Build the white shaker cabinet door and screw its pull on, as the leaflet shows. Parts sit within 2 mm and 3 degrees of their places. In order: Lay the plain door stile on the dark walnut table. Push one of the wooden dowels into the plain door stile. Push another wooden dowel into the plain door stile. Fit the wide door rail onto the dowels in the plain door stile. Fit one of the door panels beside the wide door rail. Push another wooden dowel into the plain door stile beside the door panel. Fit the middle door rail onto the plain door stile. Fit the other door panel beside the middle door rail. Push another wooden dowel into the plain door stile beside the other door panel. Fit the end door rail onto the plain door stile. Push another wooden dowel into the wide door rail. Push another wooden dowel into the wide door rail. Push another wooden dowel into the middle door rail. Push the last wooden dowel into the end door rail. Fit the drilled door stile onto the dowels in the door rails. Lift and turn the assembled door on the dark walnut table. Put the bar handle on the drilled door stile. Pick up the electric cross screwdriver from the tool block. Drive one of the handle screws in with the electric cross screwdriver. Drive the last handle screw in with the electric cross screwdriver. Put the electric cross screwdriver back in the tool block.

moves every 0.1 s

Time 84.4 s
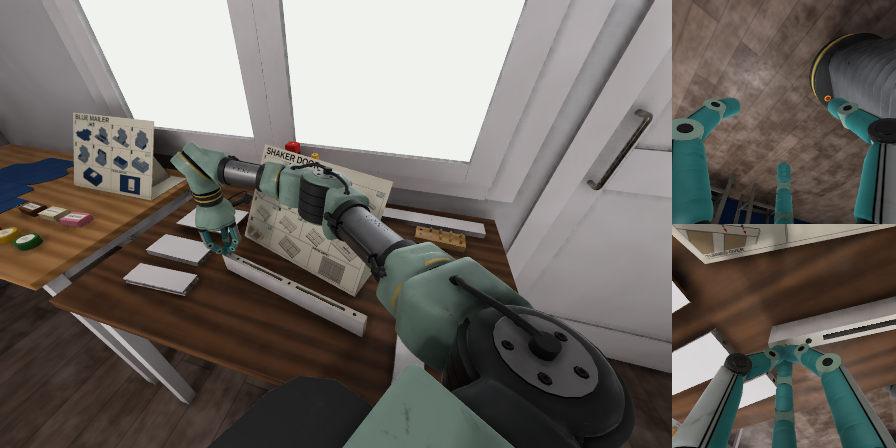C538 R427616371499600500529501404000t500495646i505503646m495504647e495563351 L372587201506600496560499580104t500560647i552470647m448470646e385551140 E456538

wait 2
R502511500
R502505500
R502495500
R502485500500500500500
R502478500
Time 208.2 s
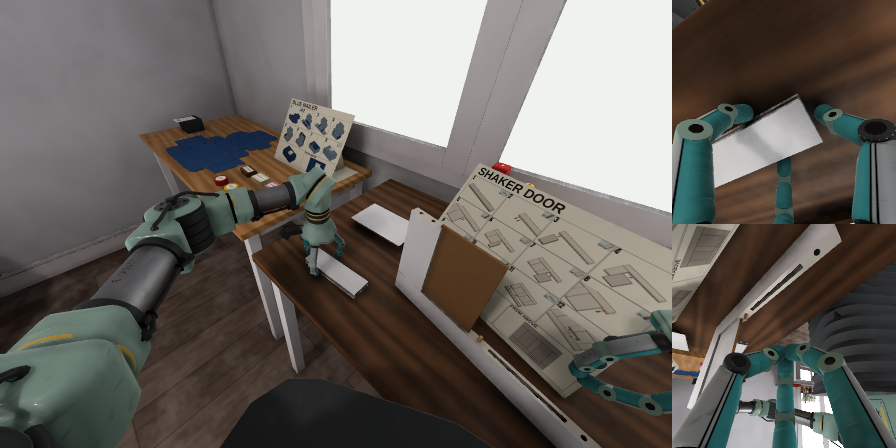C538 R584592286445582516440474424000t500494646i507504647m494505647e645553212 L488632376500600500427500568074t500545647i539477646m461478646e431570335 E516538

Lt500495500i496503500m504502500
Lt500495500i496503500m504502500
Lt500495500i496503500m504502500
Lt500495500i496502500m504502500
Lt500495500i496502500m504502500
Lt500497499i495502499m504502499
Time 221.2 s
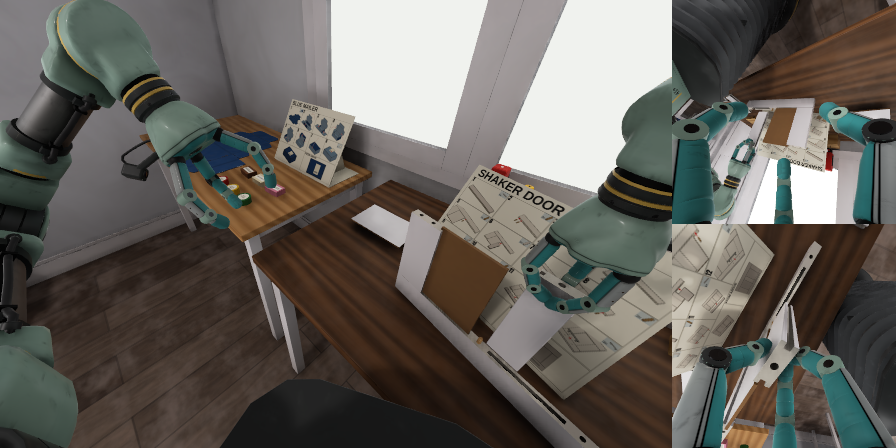C538 R574573302499600499415499447010t500477647i503506645m493506643e628521257 L463553332555582484446550568086t500551647i544474647m455474646e386551312 E516538

hold
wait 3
L501498499
R501498498
hold
hold
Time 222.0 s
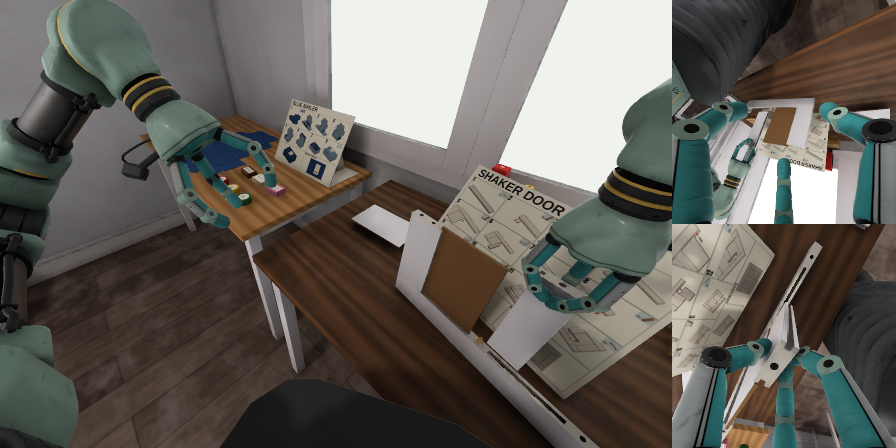C538 R574573302500600499416499446010t500477647i503506645m493506643e628521257 L463553332555582484446550568086t500551647i544474647m455474646e386551313 E516538

hold
R500498499
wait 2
R498500501501500500500
R496503504502500500500
R492506508503500499500
R490508511504499499500
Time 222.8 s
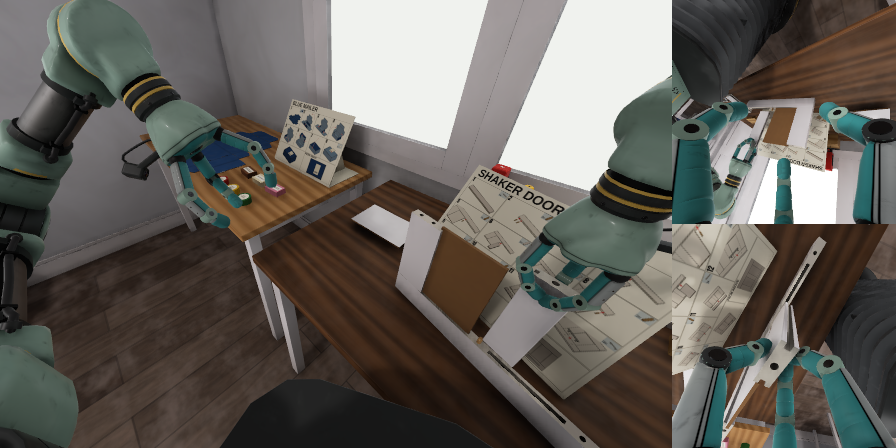C538 R573574304500600501415501447010t500477647i503506645m493506643e627521258 L463553332555582484446550568086t500551647i544474647m455474646e386551313 E516538

R490507511504499499500
R492506509503499499500
hold
L501499498
hold
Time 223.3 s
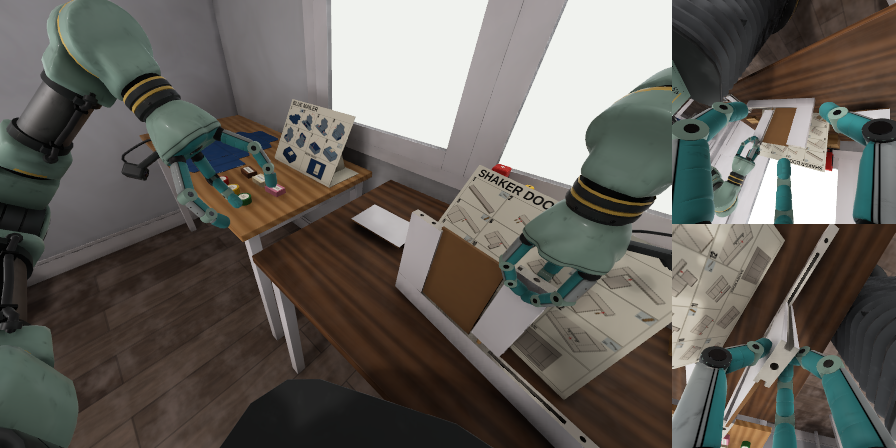C538 R570576307501600504416503446010t500477647i503506645m493506643e625522262 L463553332555582484446550568086t500551647i544474647m455474646e386551313 E516538

hold
Rt500525487i479480479
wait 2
R500498499
R499499499
R499499500
R498499500
R498499501
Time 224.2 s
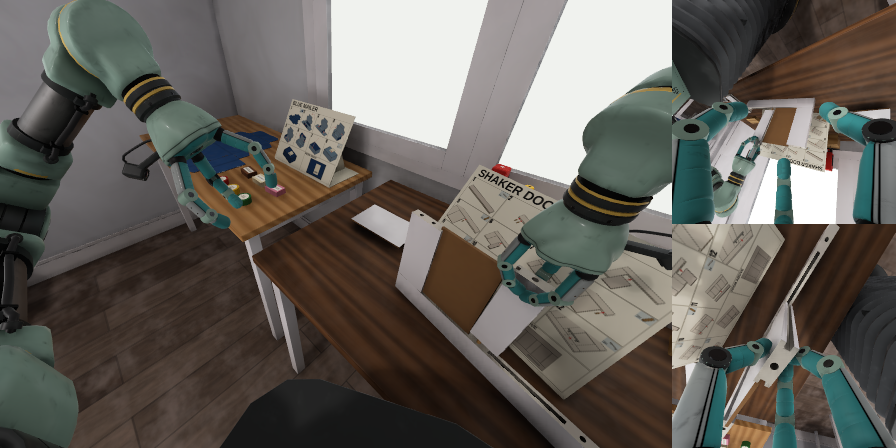C538 R570576307501600504416503446010t500477647i503506645m493506643e625522262 L463553332555582484446550568086t500551647i544474647m455474646e386551313 E516538

R498498501
R499498501
R500498501
hold
R501499500
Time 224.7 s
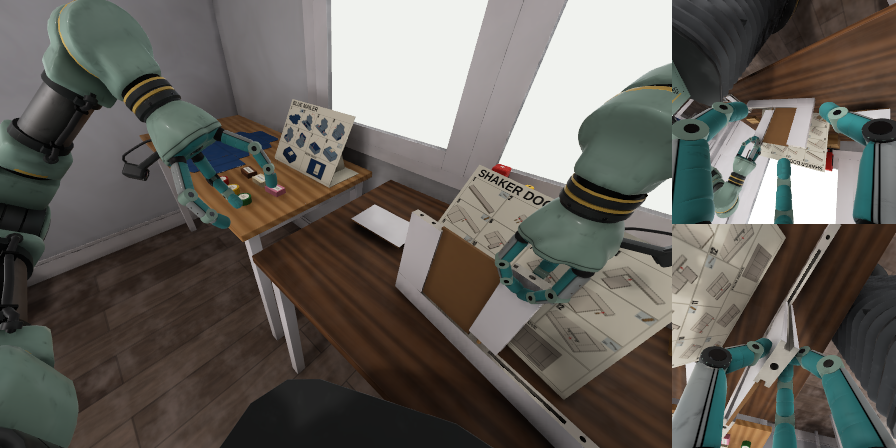C538 R569576308501600504416503446010t500477647i503506645m493506643e625522263 L463553332555582484446550568086t500551647i544474647m455474646e386551313 E516538

R501499500
R501499500
R500498500
R499498500
R498498501
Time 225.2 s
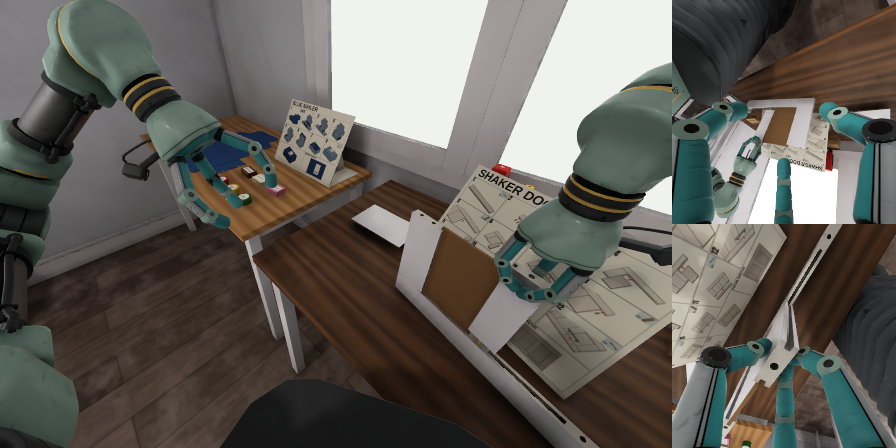C538 R569576309501600504416503446010t500477647i503506645m493506643e624522263 L463553332555582484446550568086t500551647i544474647m455474646e386551313 E516538

R498498501499499499500
R498498502
R498498502
hold
hold
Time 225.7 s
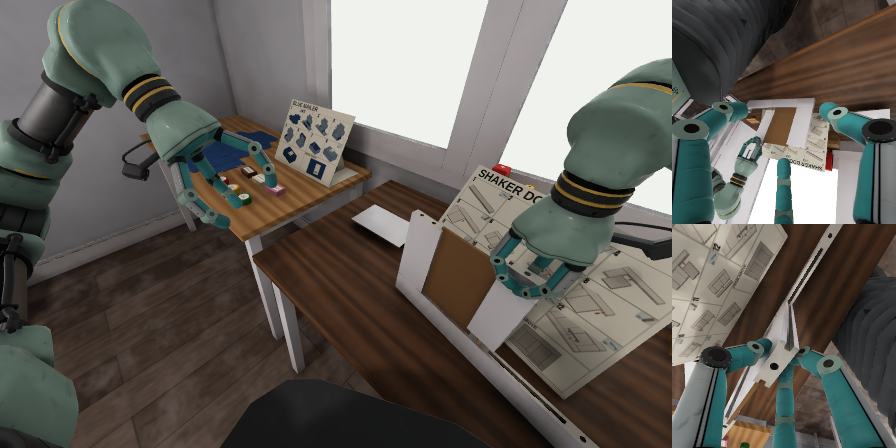C538 R569576310502600503417503445010t500477647i503506645m493506643e623521265 L463553332555582484446550568086t500551647i544474647m455474646e387551313 E516538

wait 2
R500499499500501500500
R500500499i480479479
R500501499499501500500
R501501499
R501501499
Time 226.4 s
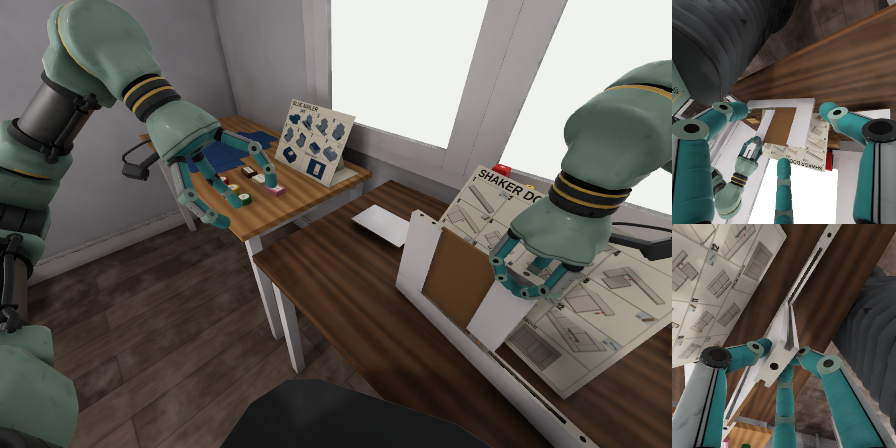C538 R568576310502600503416503446010t500477647i503506645m493506643e623522265 L463553332555582484446550568086t500551647i544474647m455474646e386551313 E516538

R501502499
R500502499
R500503498
R500503498
hold
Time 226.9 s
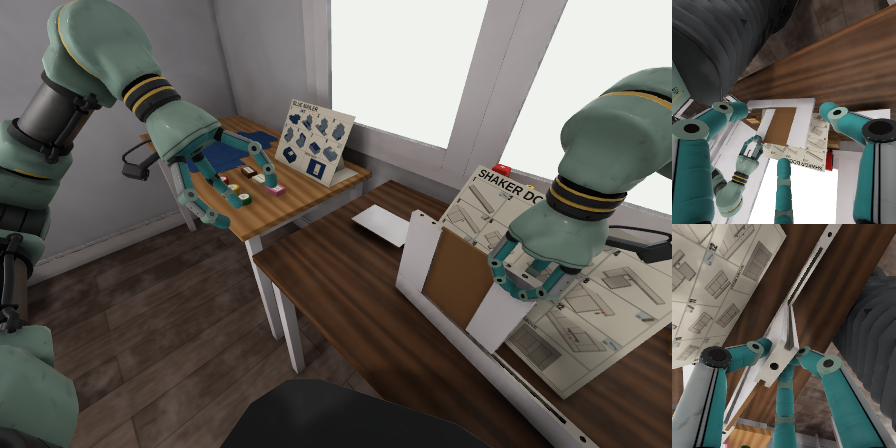C538 R568578310502600502416503446010t500477647i503506645m493506643e623522266 L463553332555582484446550568086t500551647i544474647m455474646e386551313 E516538

R501502499
R501501499
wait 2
R500503499
R500506499
R500508499
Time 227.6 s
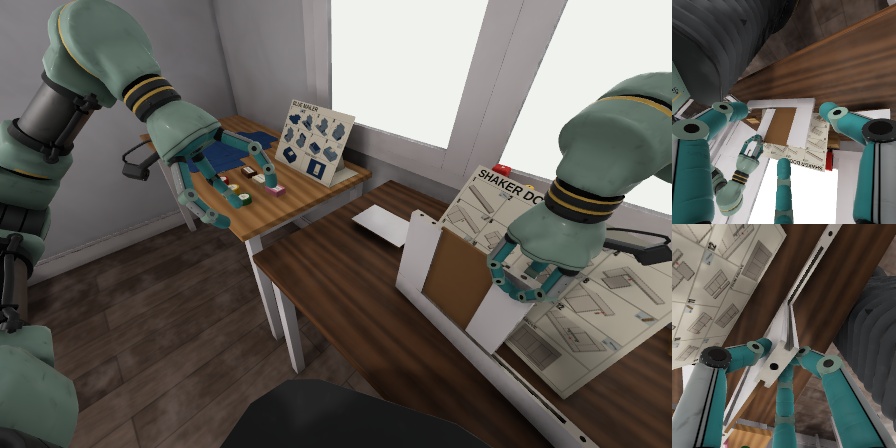C538 R568579310502600502416503446010t500477647i503506645m493506643e623523266 L463553332555582484446550568086t500551647i544474647m455474646e387551313 E516538

R501509499
R501510499
R501512499
R501513499
R501514499
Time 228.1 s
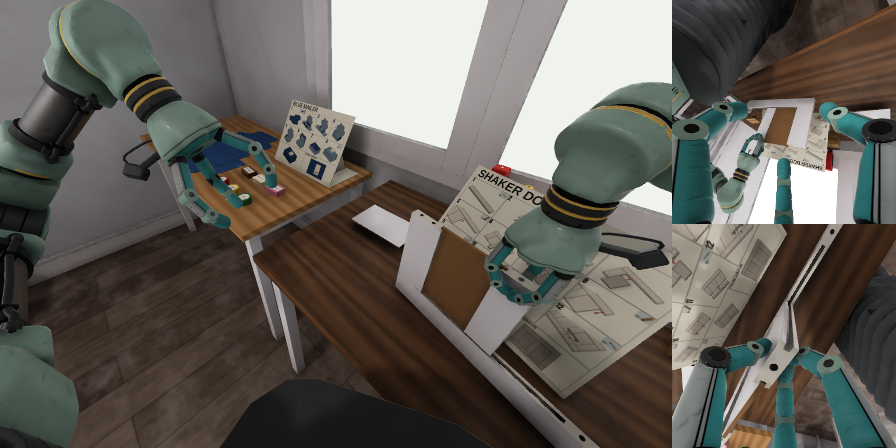C538 R569580311502600503416504446010t500477646i503506645m493506643e624524267 L464553332555582484446550568086t500551647i544474647m455474646e387551313 E516538

R501516499i477483479
R501517499t500525488
R501518498
R501519498
hold
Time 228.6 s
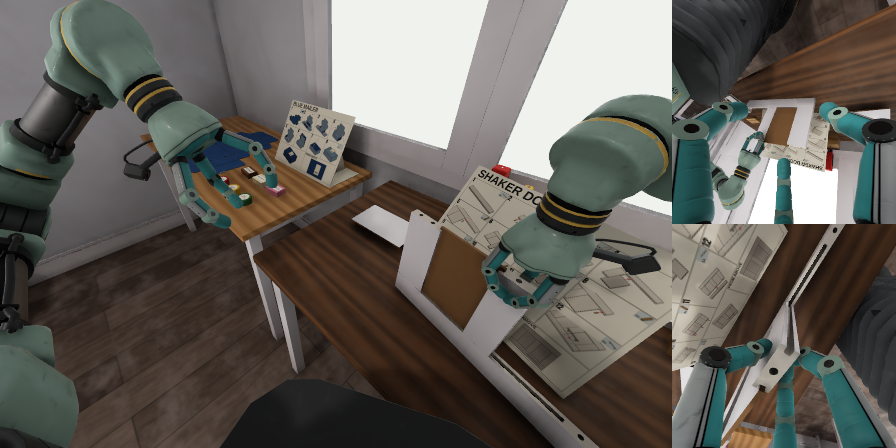C538 R568583311503600503416504446010t500478646i502506645m493507643e624525267 L464553332555582484446550568086t500551647i544474647m455474646e387551313 E516538

hold
hold
hold
hold
R501506498
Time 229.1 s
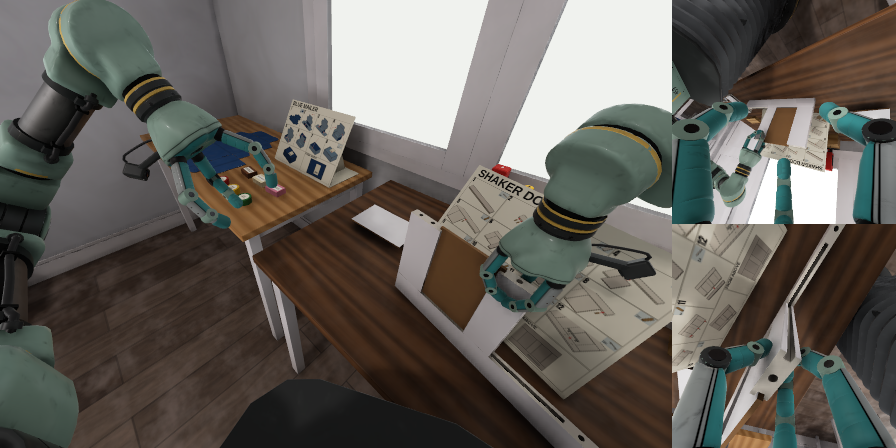C538 R568585310503600503416504446010t500478646i502506645m493507643e624526267 L464553332555582484446550568086t500551647i544474647m455474646e387551313 E516538

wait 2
R501500498t500513495i488490491m510493494
R501493498t500501500i499500500m501500500
R501481498t500499500i501501500m499501500
R501467498t500498500i502501500m498501500
R501448498501500500500t500497499i502501499m498501499e491468490
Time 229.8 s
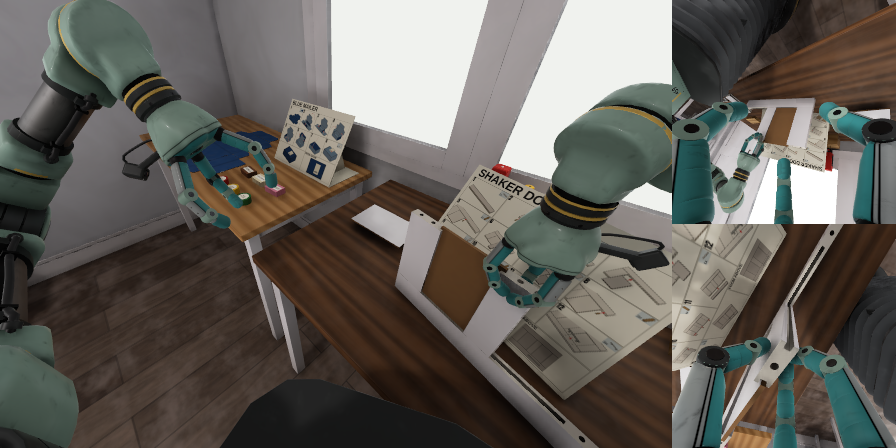C538 R568581310502600502416503446015t500475647i505508646m490508644e623524266 L463553332555582484446550568086t500551647i544474647m455474646e386551312 E516538

R503435496t500492500i511504500m491504501
R511430490t500489500i523509500m486506502
R523433481499500501500t500493500i520507501m487506503
R538451471t500499500m491504502
R548470463498500502500t500504500m495502501
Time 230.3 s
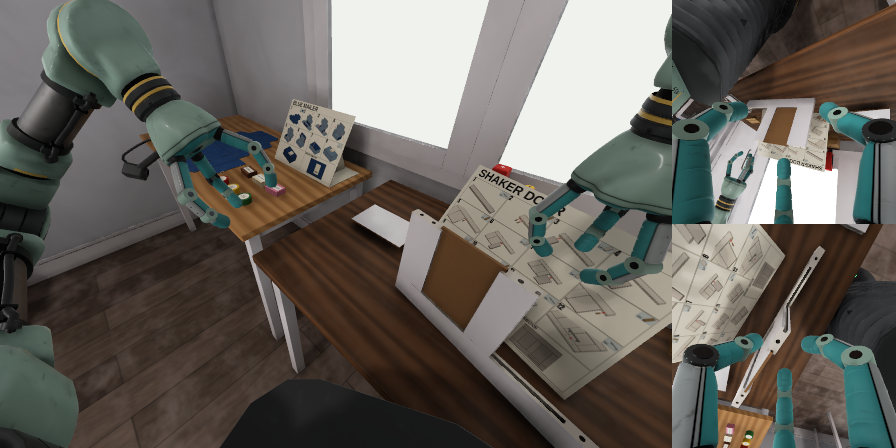C538 R576555305502600502416503446046t500466646i526516646m476515646e623510256 L463553332555582484446550568086t500551647i544474647m455474646e387551313 E516538

R548486463498500502500i501500500
R539493469
R524497481m499500500
R511498490499500500500
hold
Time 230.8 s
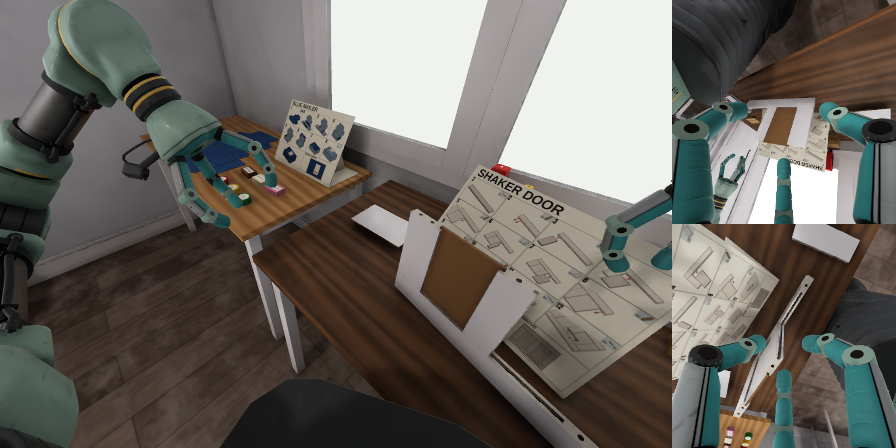C538 R588553296500600501416500446045t500469646i527516646m474515646e630512242 L463553332555582484446550568086t500551647i544474647m455474646e386551313 E516538

hold
hold
hold
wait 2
R501500499
hold
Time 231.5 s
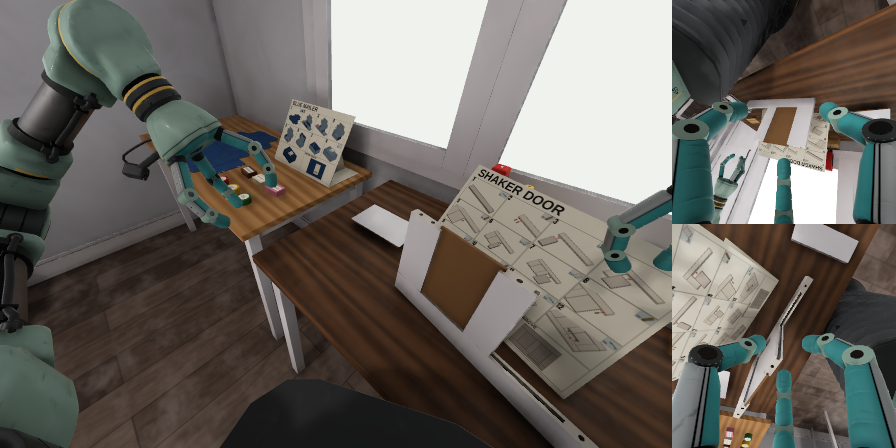C538 R588553296500600500416500446045t500469646i527516646m474515646e630512242 L463553332555582484446550568086t500551647i544474647m455474646e387551313 E516538

hold
hold
R500499498
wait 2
B501502497
B504509487
B508518471
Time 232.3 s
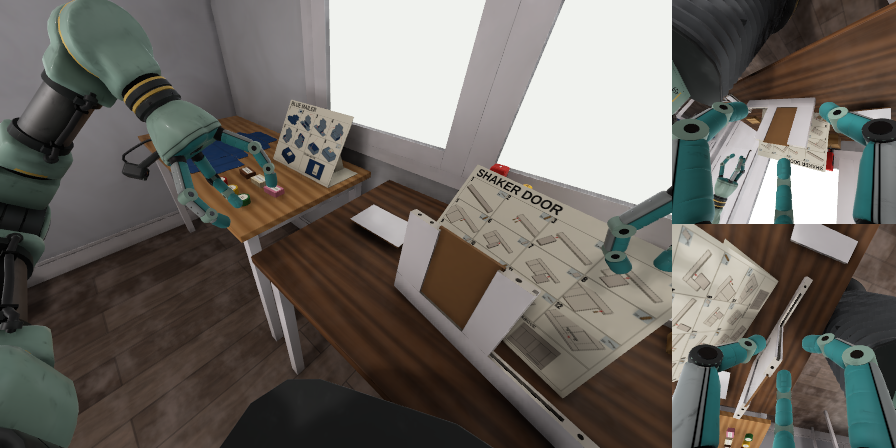C538 R588553296500600501416500446045t500469646i527516646m474515646e629512242 L463553332555582484446550568086t500551647i544474647m455474646e386551313 E516538

B512527456
L496500502500500499500 B516535444
L497500501 B520542434
B523546426
B524548422
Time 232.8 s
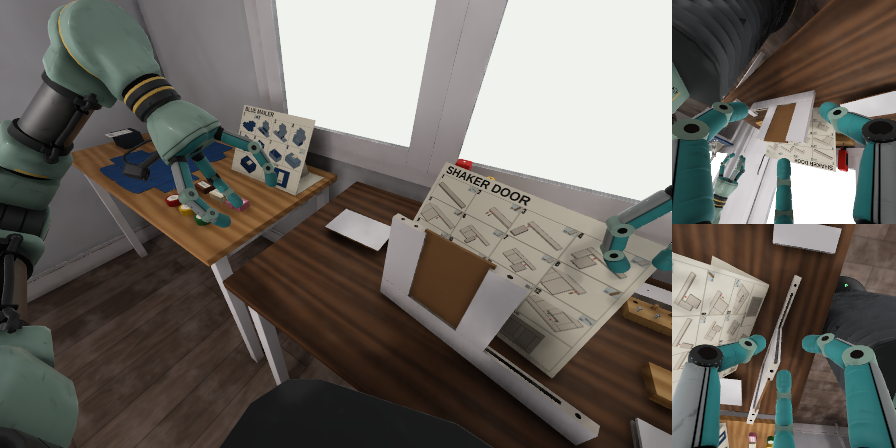C538 R588553296500600500416500446045t500469646i527516646m474515646e630512242 L463553332556582484446550568086t500551647i544474647m455474646e387551313 E516538

B523548422
B522546426
B520542432
R501499497500500500500 B517536442
R502499498 B513528454
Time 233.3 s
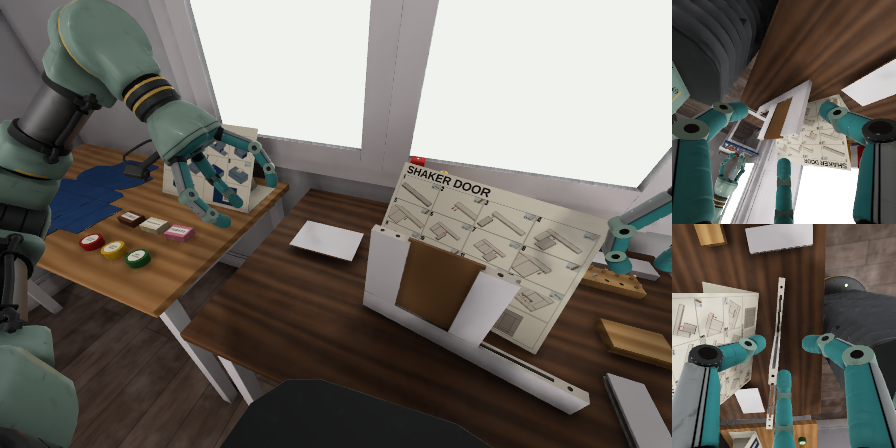C538 R588553295500600500416500446045t500469646i527516646m474515646e631512241 L464553332556581484446550568086t500551647i544474647m455474646e387551312 E516538

B509519469
B504510485
hold
hold
hold
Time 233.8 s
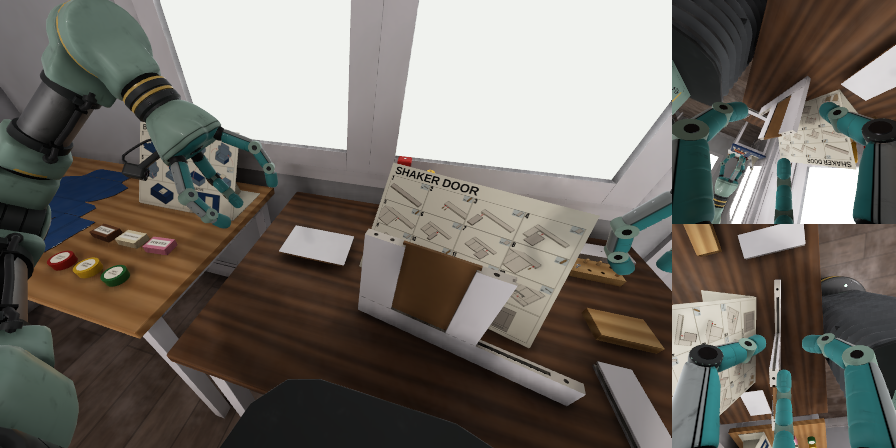C538 R588553295500600500416500446045t500469646i527516646m474515646e630512241 L464553331556582484446550568086t500551647i544474647m455474646e386551313 E516538

hold
hold
L498507505506504498500t500493500i494503500m506504500
L498516510512509496500t500488500i490506500m510506500
L496531519522516492500t500488500i490506500m510506500
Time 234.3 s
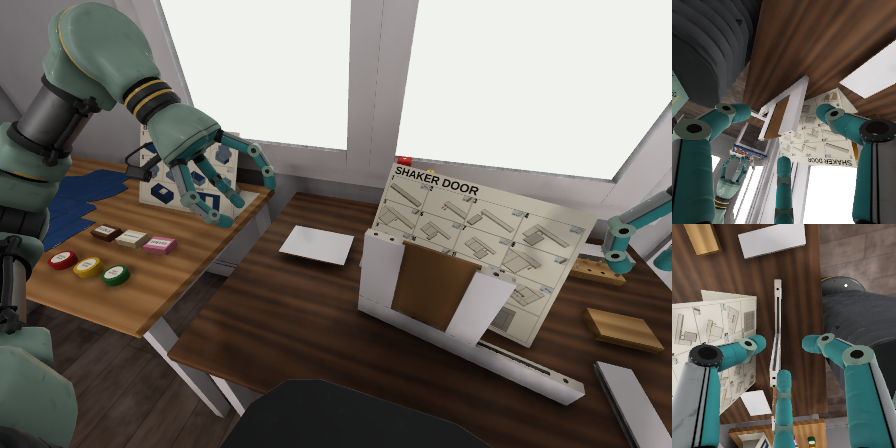C538 R588553295500600500416500446045t500469646i527516646m474515646e630512242 L463555333557581486449548572075t500545647i540477647m460477646e385552312 E516538

L494543528530521490500t500488500i490506500m510506500
L492551534537525489500t500488500i489506500m510506500
L491555538541527490500t500488500i489506500m510506500
L491557538543527492500t500490500i489507500m510506500
L491557538544526493500t500495500i495503500m504502500
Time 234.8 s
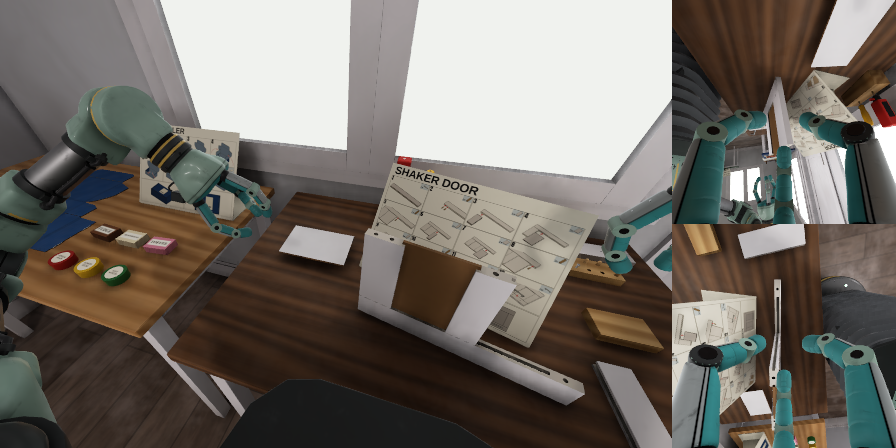C538 R588553295500600500416500446045t500469646i527516646m474515646e630512242 L461574347565576503482512598040t500526647i524486647m475486647e377562302 E516538

L491558538545525495500t500497500i496503500m504502500
L491557539546524496500t500497499i496502498m503502499
L491558539547523498500t500492497i490506496m510506496
L491558539548522500500t500499499i498501499m502501499
L492559539548521501500t500496499i494504498m506503498
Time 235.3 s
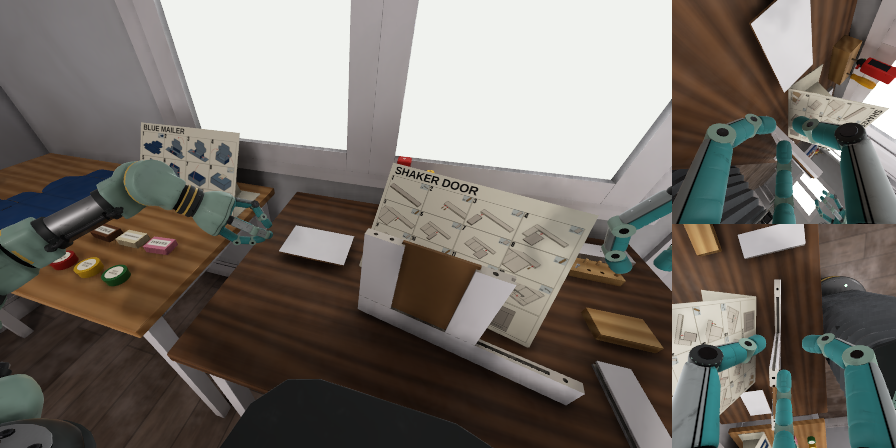C538 R588553296500600500416500446045t500469646i527516646m474515646e630512242 L458596363574564523514453587022t500519645i516491644m483490644e372570294 E516538

L492558539548519503500t500504502i504498502m497498502
L492558539548518504500
L492555537547516505500i505497502
L493548532541513505500
L494537524532509505500
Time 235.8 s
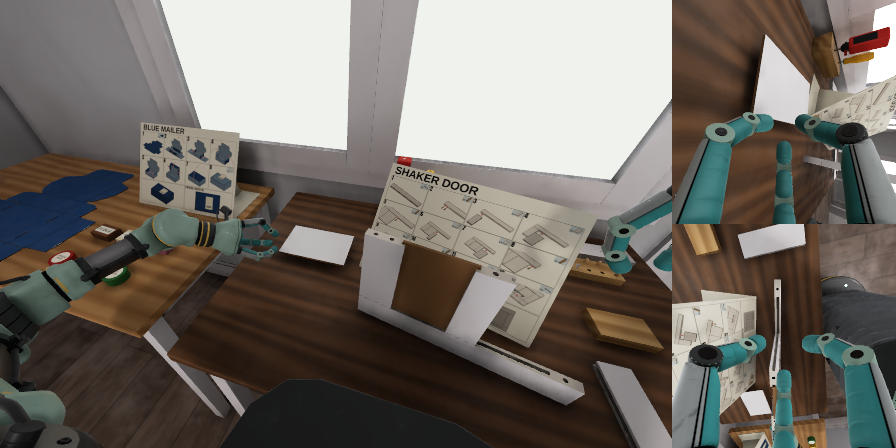C538 R588553296500600500416500446045t500469646i527516646m474515646e630512242 L455618379579547539533414538029t500523647i519489646m480489646e376585293 E516538

L496523515520505503500
L498511506511502502500
L500503501
hold
hold
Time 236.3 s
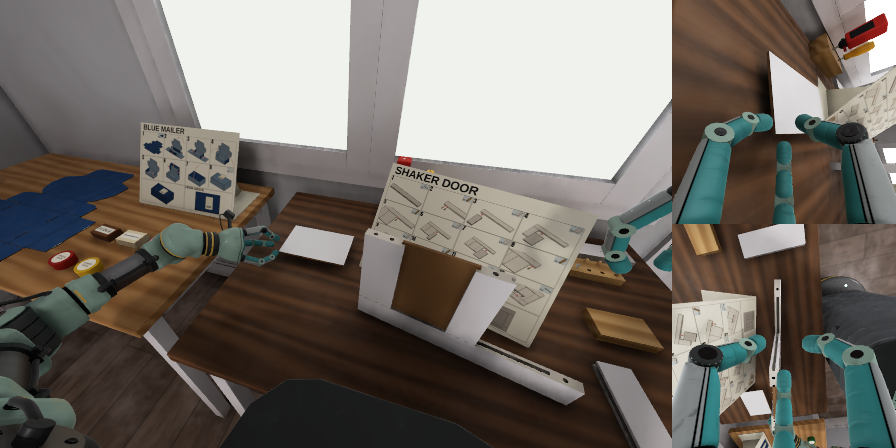C538 R588553295500600500416500446045t500469646i527516646m474515646e630512242 L454624383580542544537409520030t500523647i520489646m480488646e379592292 E516538

hold
L503505500
L506511502
L512518505
L517520508
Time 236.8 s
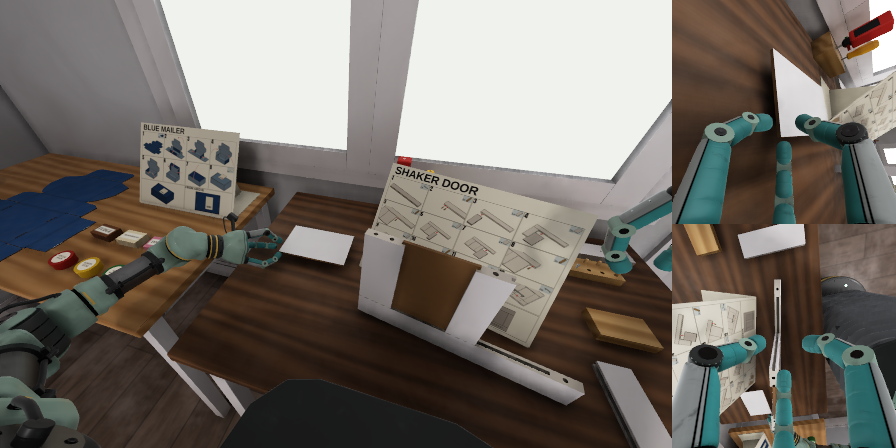C538 R588553296500600500416500446045t500469646i527516646m474515646e630512242 L456628384580542544537409520030t500523647i520489646m480488646e381594293 E516538

L520515509
L520508509
L518502508
L516499507
L511498505
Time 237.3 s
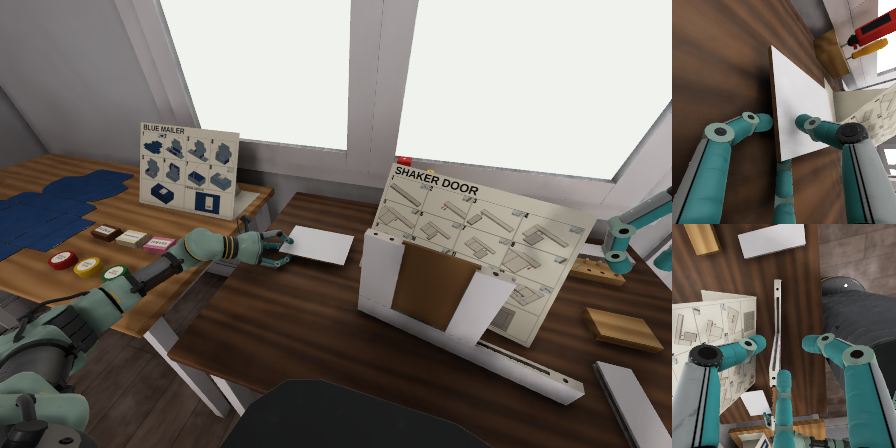C538 R588553295500600500416500446045t500469646i527516646m474515646e630512242 L463632388580542544537409520030t500523647i520489646m480489646e386598298 E516538

L507498502
hold
hold
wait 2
Lt500495500i496502500m504502500
hold
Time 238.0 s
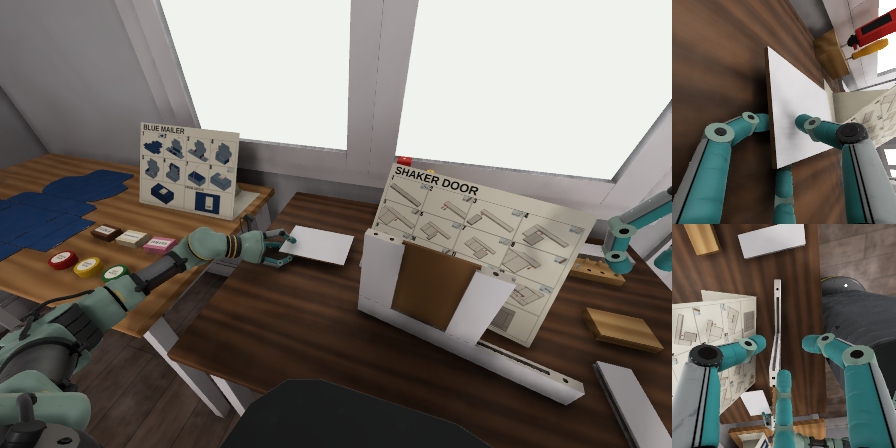C538 R588553295500600500416500446045t500469646i527516646m474515646e630512242 L464632388580542544537409520030t500523647i520489646m480489646e388599299 E516538

Lt500495500i496502500
Lt500495500i496502500m504502500
Lt500495500i496502500m504502500
Lt500495500i496503500m504502500
Lt500500499i496503500m504502500
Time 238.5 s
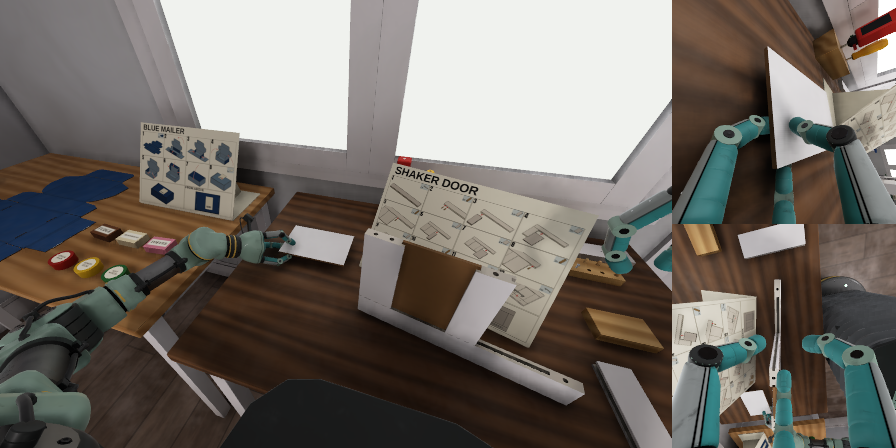C538 R588553295500600500416500446045t500469646i527516646m474515646e630512242 L464631388580542544537409520014t500515647i513492647m486492646e387599299 E516538

Lt500501499i496503500m504502500
Li495503499m504503500
Li495503500m504503500
Li495503500m504503500
Li495503500m500501500
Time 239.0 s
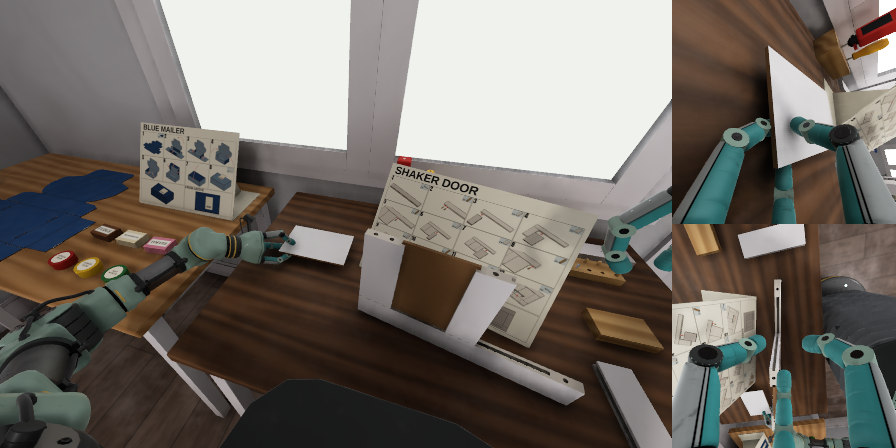C538 R588553295500600500416500446045t500469646i527516646m474515646e630512242 L464632388580542544537409520008t500517647i508495648m491494647e388599299 E516538

Lt500495498i494504496m505504497
Lt500486493i485510488m516510489
Lt500478488i477515479m525515480
Lt500477487i475515478m526515479
Li476515479
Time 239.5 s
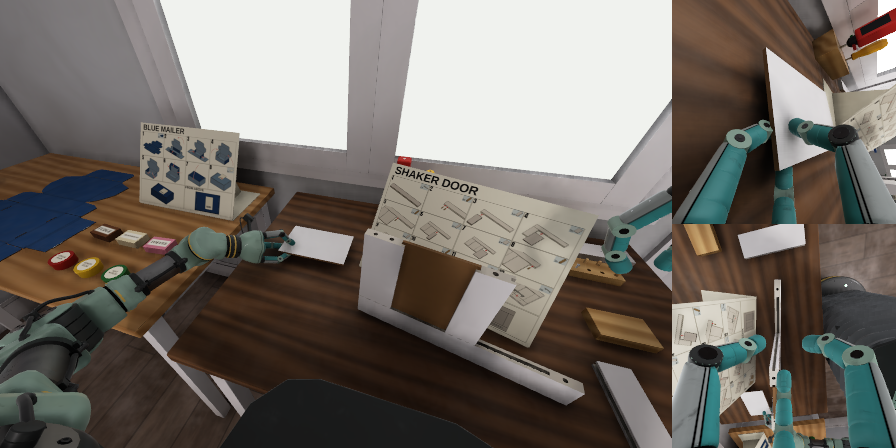C538 R588553295500600500416500446045t500469646i527516646m474515646e630512242 L464631388580542544537409520002t500514645i505496645m494496645e388599299 E516538

hold
Li476516479m524515480
hold
hold
Lt500479488
Li477516479
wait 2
L500493499
L501486500
L504473501i477517479
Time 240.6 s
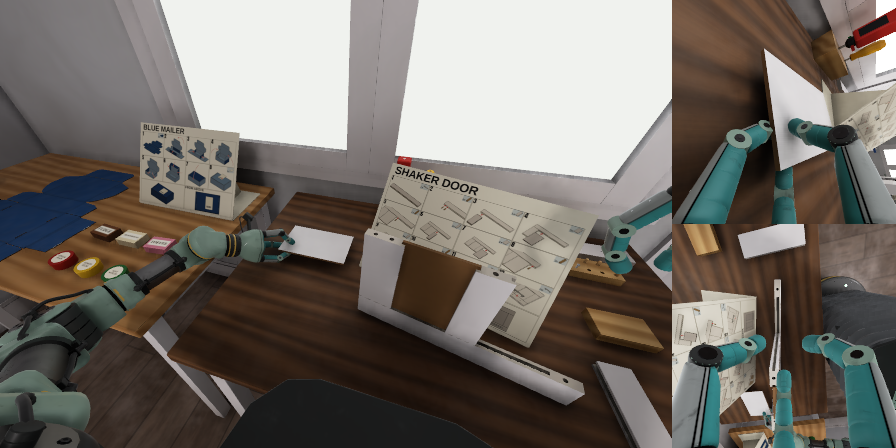C538 R588553295500600500416500446045t500469646i527516646m474515646e630512242 L464630388580542544537409520001t500514645i505496645m494497645e387598299 E516538

L506460503500500501500t500479487m525515479
L510446505499500503500t500479488i475515478
L514437506497500506500
L519435508494500512500
L522438510491500517500m524513480
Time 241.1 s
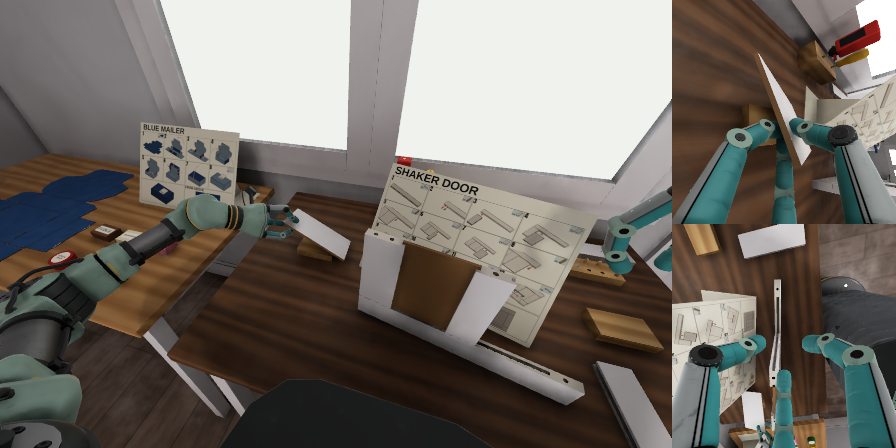C538 R588553295500600500416500446045t500469646i527516646m474515646e630512242 L469610391576549542544413523001t500515646i505498645m495498644e386587305 E516538

L524443512489500521500t500478487i475513479
L524448513488499523500
L526451514487499523500
L527453514488499523500
L530456515488500523500
